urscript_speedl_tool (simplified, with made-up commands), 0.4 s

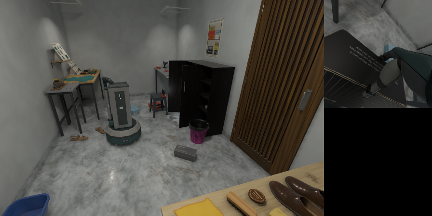R -763 1080 2522, 4 98 -17, -25 18 95, 96, tips 15 -16 121, 21 109 123, 4 108 126. Base. Camera 1460, 0 41 91, 100 0 0

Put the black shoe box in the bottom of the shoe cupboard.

speedl(in_tool([0.000, 0.000, 0.000, 0.00, 0.00, 0.00]), a=5)
rq_move(4)
set_thumb([0.000, 0.000, 0.000])
set_index([0.000, 0.000, 0.000])
set_middle([0.000, 0.000, 0.000])
set_base([0.002, 0.000, -0.012])
